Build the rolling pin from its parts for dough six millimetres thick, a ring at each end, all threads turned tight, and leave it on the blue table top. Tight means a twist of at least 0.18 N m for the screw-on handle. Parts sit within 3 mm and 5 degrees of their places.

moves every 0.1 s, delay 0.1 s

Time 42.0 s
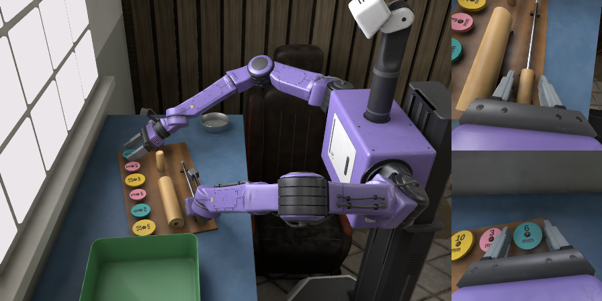C535 R415727572419553475471500596068e533665610 L481728504480571568596500528051e540642417

R500500500500500500460 L500500500500500500460
R500500500500500500460 L500500500500500500460
R500500500500500500460 L500499500500500500460
R500500500500500500490 L500499500500500500474
R500498500500500500490 L500498500
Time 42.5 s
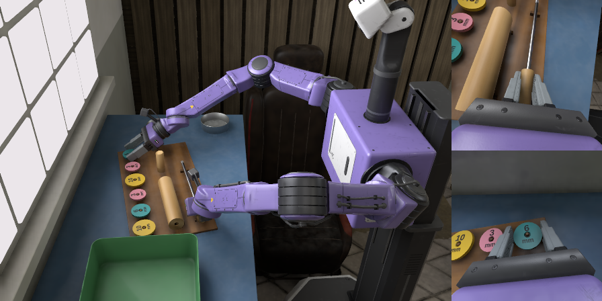C535 R415727572419553475471500596056e533665610 L481728504480571568596500528026e540642417

R500492500500500500490 L500492499
R501483499 L500484499
R505471496499501499500 L500474495501499505500
R510461490497502499500 L499468489502498510500
R519454482494504498500 L498468482503497515500
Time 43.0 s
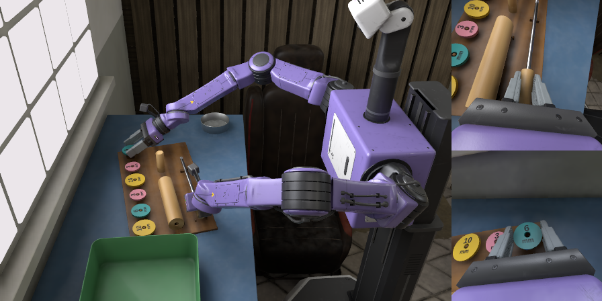C535 R416721572419553476472501596056e534662611 L481723504478570568596503528026e541639416

R526452474492505497500 L498471477504496518500
R531451469490506496500 L497473475504495520500
R532451468490506496500 L497474475504494521500
R533451468489507496500 L497473476504494522500
R533451468489507496500 L498473476504495522500
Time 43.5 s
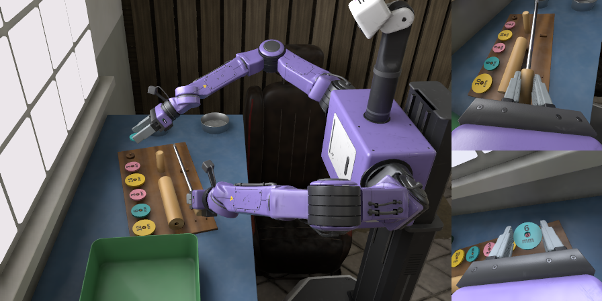C535 R428699560419554475480514597056e541654617 L480710493454557569589528536026e551635403

R533451467489507496500 L498474475504495522500
R533452466490506496500 L498475474504495522500
R533453466489507495500 L499476474504495521500e524523471
R534454466489507495500 L499477475504495521500
R535455466488507495500 L499478475504495521500
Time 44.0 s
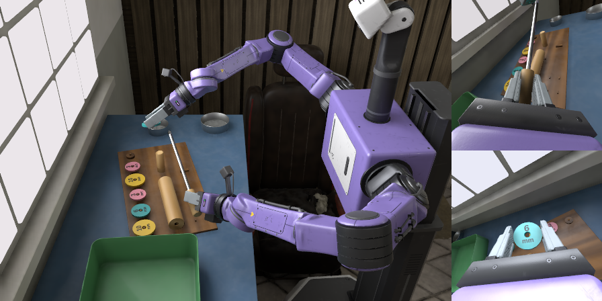C535 R442678546420554475492531595056e546646619 L479699482434534567572553545026e563642389

R536456465489507496500 L499479475505494522500
R536457463488507496500 L499481474505494522500
R537458463488507495500 L500482474505494522500
R538460462488508495500 L500483473504495522500
R538461463488508495500 L501484474504495522500
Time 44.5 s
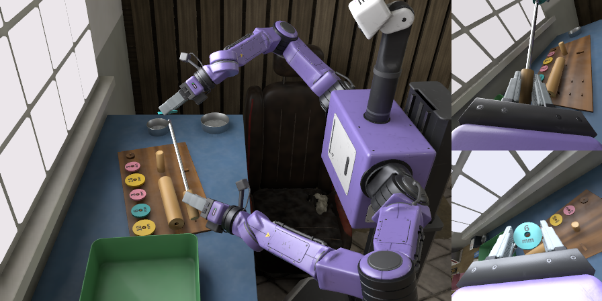C535 R459659530421555474505548587056e548637616 L478690471421505562547570554026e573657378

R539463461488508495500 L501484474504495522500
R540464461487508495500 L502485474504494521500
R541465460487508495500 L502486474504494521500
R540466461487508496500 L502486475503495521500
R537469464488507496500 L502487477503496520500
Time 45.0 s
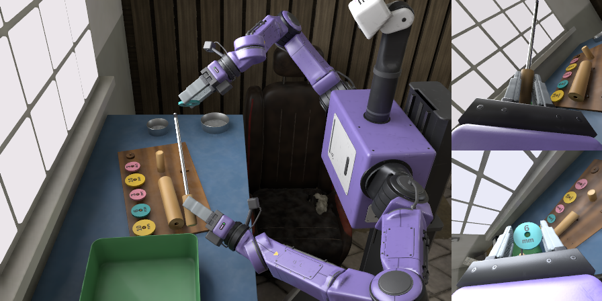C535 R477643513422556473520563575056e549626607 L479683459420475554517577561026e579666375

R532473468489506496500 L502489480503496518500
R525479475492505497500 L502492485503497514500
R518484483494504498500 L502494489502497510500
R510491491 L501496494
hold
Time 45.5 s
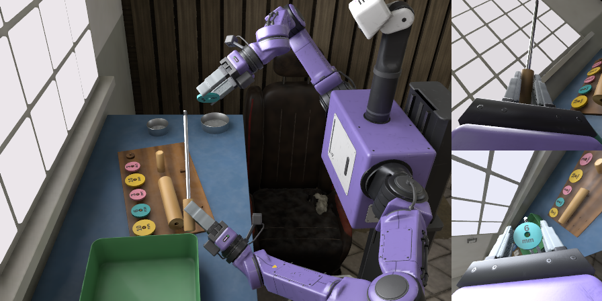C535 R489632501422556472529572564056e550618597 L480679451425455549496577564026e579668375

R501499500
hold
hold
hold
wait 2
R494501501
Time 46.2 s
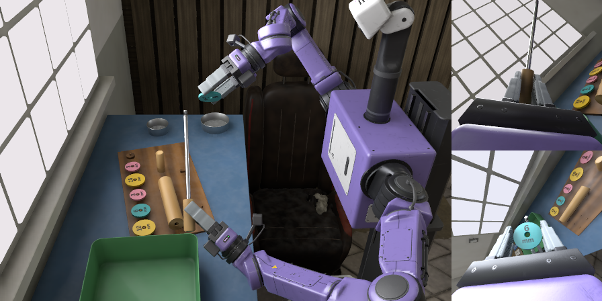C535 R489632501422556472529572563056e550617597 L480679451425455549495577564026e579668375

R486503502
R476506503
R470508504
R467511503
R469512501
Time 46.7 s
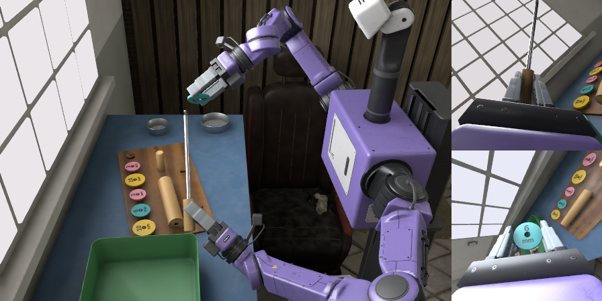C535 R481634502422556472529572563056e548619596 L480679451425455549495577564026e579668375

R479513495
R489512490
R498511487
R501511486
R502514484
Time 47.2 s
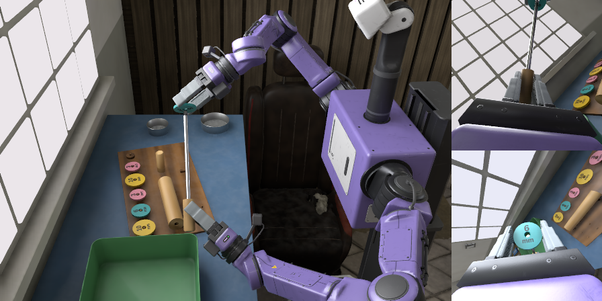C535 R474640498422556472529572563056e543621593 L480679451425455549495577564026e579668375

R502517480
R502522474
R503525469
R503528466
R503529465
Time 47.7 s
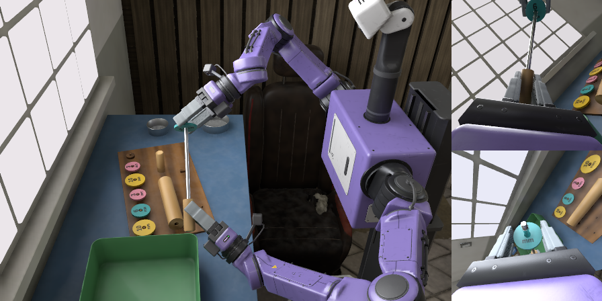C535 R475649488422556472529572563056e540622585 L480679451425455549495577564026e579668375

R503530465
R503530465
R503530464
R503530464
R503529465
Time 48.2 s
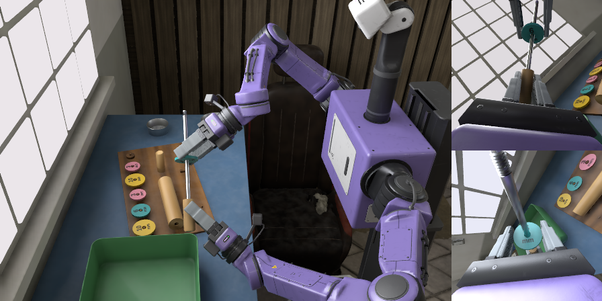C535 R476662472422556472529572563056e535624571 L480679451425455549495577564026e579668375

R503528467
R503525471
R503521475
R502516481
R502511486
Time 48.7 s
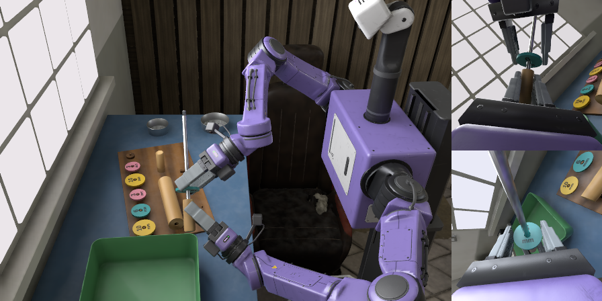C535 R477673458422556472529572563056e532629557 L480679451425455549495577564026e579668375

R501506492
hold
R500500500
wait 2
R500500500500500500512
hold
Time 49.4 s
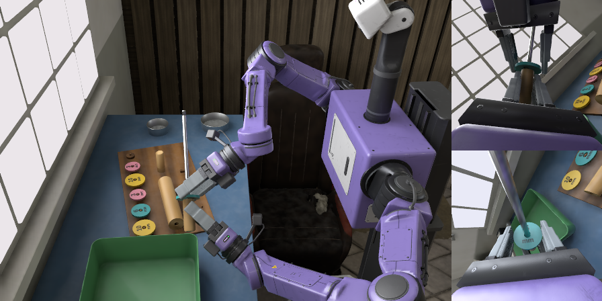C535 R477676455422556472529572563056e531631553 L480679451425455549495577564026e579668375

hold
hold
R505497502
R513492503
R524485507
